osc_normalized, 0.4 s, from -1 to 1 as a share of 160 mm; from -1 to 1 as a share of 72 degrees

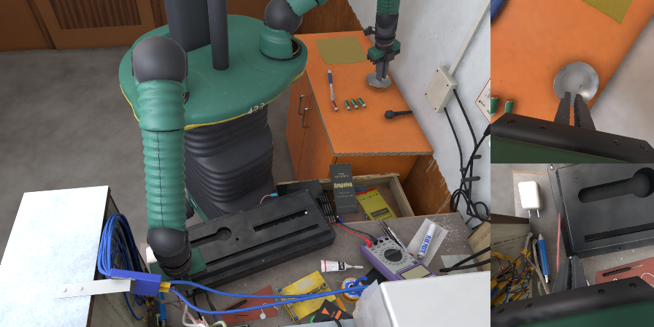R 470 -386 59, 0 0 -100, 20 98 0, 4. L 138 665 23, 9 19 -98, 19 96 20, 10. Base. Camera 827 -453 942, -53 36 -77, 56 83 0

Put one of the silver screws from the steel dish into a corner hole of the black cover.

[0.003, -0.005, -0.010, 0.000, 0.000, 0.000, 0.99, -0.002, 0.003, 0.001, 0.000, 0.000, 0.000, 0.82, 0.000, 0.000, 0.000]
